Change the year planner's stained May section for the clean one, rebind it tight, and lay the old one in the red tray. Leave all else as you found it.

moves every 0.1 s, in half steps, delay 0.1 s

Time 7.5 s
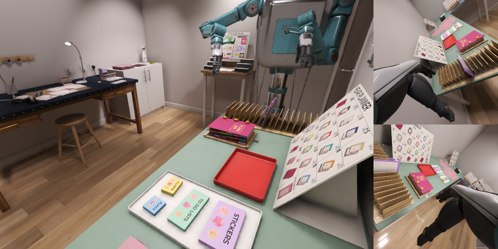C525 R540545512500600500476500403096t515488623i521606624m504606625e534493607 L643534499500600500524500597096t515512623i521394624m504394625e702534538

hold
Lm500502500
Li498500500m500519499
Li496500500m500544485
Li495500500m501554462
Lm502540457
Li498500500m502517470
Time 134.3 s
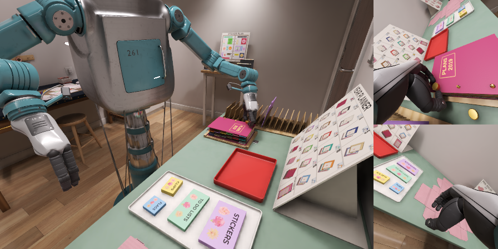C525 R435564327500600500573500431033t515523624i521571625m504571625e350516370 L567592442501600502512498599016t517475607i517431608m506457573e536532525

L500498496498606504500m500500501
L497498496499610502500t500497500i500503500
L497498496499612502500t500495500i500505500
L497500496500612500500i501505500
L496498498500612500500i501505500
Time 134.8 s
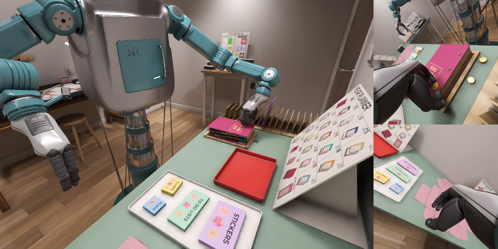C525 R435564327500600500573500431033t515523624i521571625m504571625e350516370 L567592441500600499590501544010t517471607i518435608m506457574e544527498

L496498500503604499500i501505500
L497498501503568499500t500498500i500505500
L500498500t500497500i500505500
Lt500500499i500502499
Lt501497497i501505496m500500498
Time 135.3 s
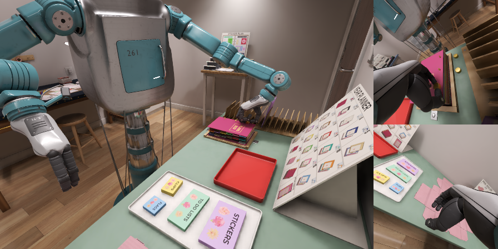C525 R435564327500600500573500431033t515523624i521571625m504571625e350516370 L566592441500600499600500495006t517469607i518440609m506457574e544522482

L502500501503492499500t501493496i502509494m500500497
L502500501502454501500m500500497
L502500501500414500500t501492497i502510496m500500497
L504498502500392500500m500500497
L503498504500388500500m500500497e486532628
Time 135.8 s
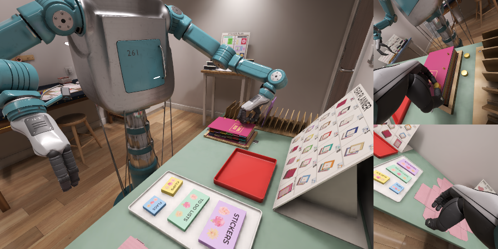C525 R435564327500600500573500431033t515523624i521571625m504571625e350516370 L567592441500600501589500545004t517468606i519441608m506456569e544527498

L503498504500386500500t501492496i501510495m500500497
L503498504498386499500
L501498503498390499500m500500497
L501498503497396501500e463512578
L499498502497398501500
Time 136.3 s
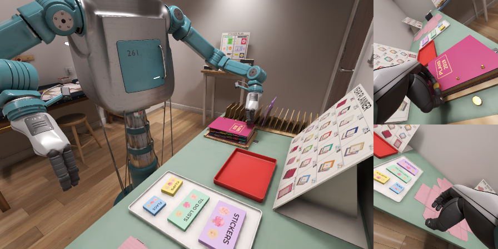C525 R435564327500600500573500431033t515523624i521571625m504571625e350516370 L567591442500600501510499600004t517468606i518441608m506456565e537532525

L497500501498402499500m500499498e453530535
L498500499498400499500
L498500499498394499500
L498498499501388498500
L497498501501386498500
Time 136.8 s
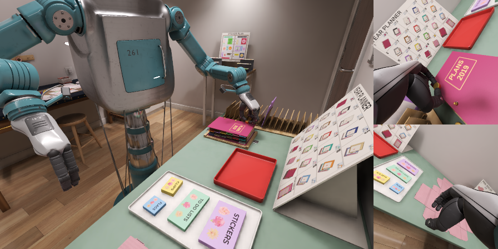C525 R435564327500600500573500431033t515523624i521571625m504571625e350516370 L567591442499600500425499566005t517468606i518441608m506455563e521545525

L497500501501386498500
L498500499501386498500
L496498498501410498500
L499496497503454499500
L499496497
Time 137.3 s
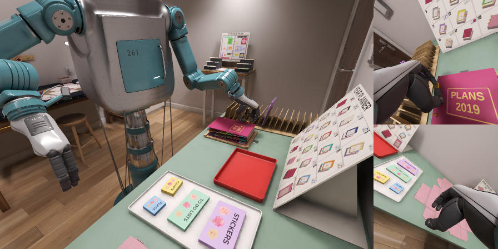C525 R435564326500600500573500431033t515523624i521571625m504571625e350516370 L567591442500600499401500490005t517468606i518441608m506455563e507555504

L499494497
hold
L498498499
hold
hold
hold
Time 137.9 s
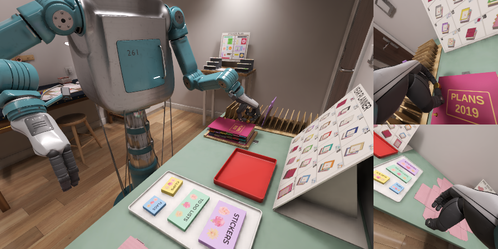C525 R435564327500600500573500431033t515523624i521571625m504571625e350516370 L567590442500600500401500490005t517468606i518440608m506455563e508555503

L500494500500514500500
L502488501500528500500
L506490510500534500500
L511494514500536500500
L516498518500536500500
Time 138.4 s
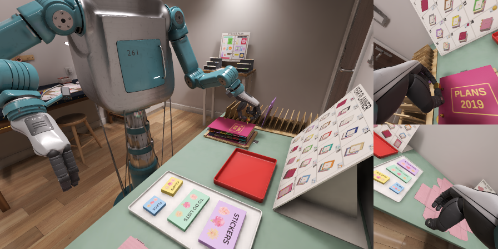C525 R435564327500600500573500431033t515523624i521571625m504571625e350516370 L568588444500600501401500513005t517468606i518440608m506455563e511553511

L517500521499536502500
L516500523497536501500
L514500522498536499500
L515506520500536500500
L514518518500534500500
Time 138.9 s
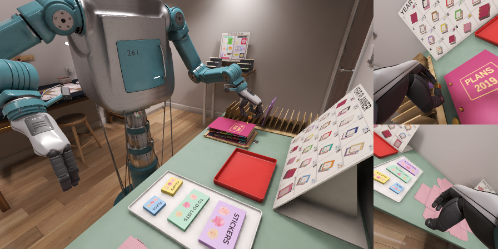C525 R435564327500600500573500431033t515523624i521571625m504571625e350516370 L572588449500600500410500545005t517468606i518440608m506455563e516548524

L509544513500522500500
L504566506
L499566502
L500550500
L500536500
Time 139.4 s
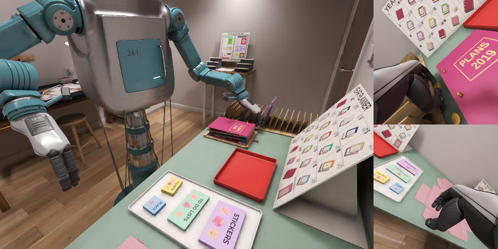C525 R435564326500600500573500431033t515523624i521571625m504571625e350516370 L573602451500600501415500553005t517468606i518440608m506455563e515548526

L500524500t500494497i501508496
L500512500t500498499i501503499
Lt500501500i500499500
Lt500502500i500499500
Lt500503500i500499499
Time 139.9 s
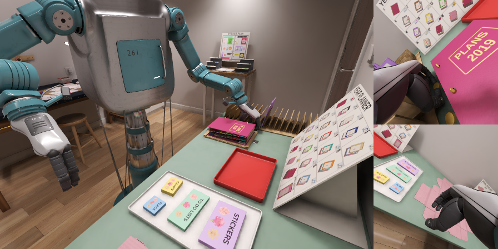C525 R435564326500600500573500431033t515523624i521571625m504571625e350516370 L573605451500600501415500553006t517468607i518439609m506455563e514549525

Lt500503500i500498500
Lt500506501i499493499m500500502
Lt500505500m500501506
Lt500502499m500502507
Lm500501507
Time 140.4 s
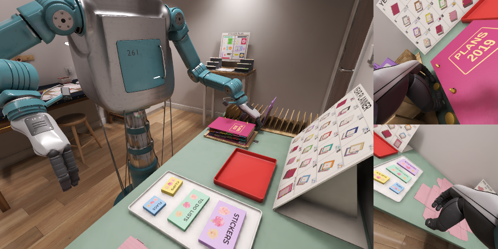C525 R435564326500600500573500431033t515523624i521571625m504571625e350516370 L573605451500600500415500553016t517475607i517432608m506457568e514549525

Lt500499500m500500505
hold
Lm500499502
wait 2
R531508528509512500500e528530493 L500470500e512490512
R564514557518524500500e556558489 L500436500
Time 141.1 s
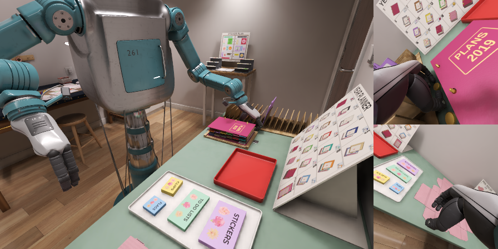C525 R436564327500600501572501430033t515523624i521571625m504571625e351518370 L573605451500600501415500553016t517474607i517431608m506456574e515548526

R582514570522528499500e578574490 L502414501499502502500
R582516570525528498500 L502412501499506502500
R581516571525530498500 L500430504500518500500
R581516571525530498500m500499500 L498456508500530500500
R583516572522528499500 L498474510500536500500
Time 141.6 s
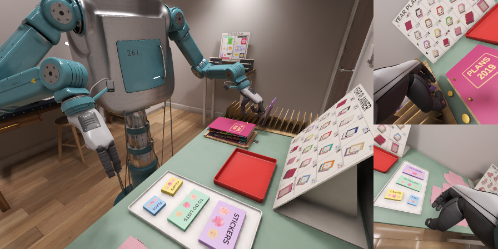C525 R455568344503598520554515417033t515523624i521571625m504571625e370534369 L573586451500600500419500558016t517474607i517431608m506456574e520543531

R581518571522528499500 L499482511499538502500
R581518571525530498500 L500486509499538502500
R579518572525530498500t500501500i500499500 L500486509500538500500t500501500
R579518572522528499500 L498484508500538500500
R580518571522528499500 L498484510500538500500
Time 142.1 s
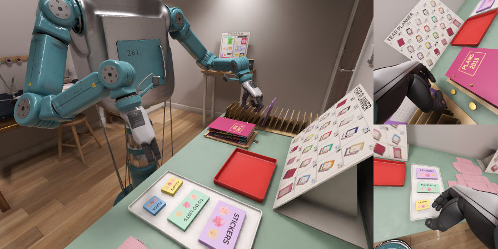C525 R479573366513591540528536411033t515523624i521570625m504571625e400549379 L573580454500600500446500584016t517475607i517431608m506456574e529531540

R581518571523530498500 L498484510499538502500
R581518573523530498500e573508539 L498484508499538502500i500499500
R580518575524528500500e563494516 L500484509500538500500
R579518572525528498500e558486503 L498486508500538500500
R580518571523530498500e556484502 L498486508500538500500
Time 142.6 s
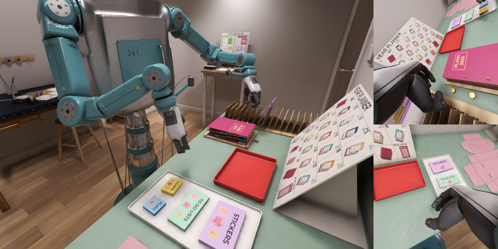C525 R501577386526580554505555416032t515523624i521570625m504570625e420550386 L572576456500600500478500598017t517475607i517431608m506456574e534523542

R579520572523530498500t500501500m500499500e558482503 L498486510499538502500
R578518574525530498500e559478506 L499484511499538502500
R576518573525530498500i500499500e558476512 L498486508500536500500
R576520573523528498500e560480528 L497490505500522500500
R575524575521526499500e560480533
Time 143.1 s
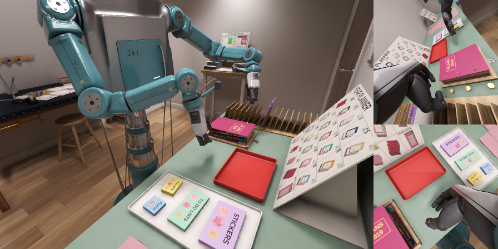C525 R523582406542567561485572432031t515524624i521569625m504570625e436544390 L572572458500600500511500599017t517475607i517431608m506456574e537521540

R565532573514520498500t500505499i500497499m500498499e555474524
R553538565509512500500t500502500i500498500m500498500e550470515
R539538549t500505499i500497499e540472514
R525530536501502498500t501511497i500493498m500496499e528480511
R511516519t500499500i500501500m500499500
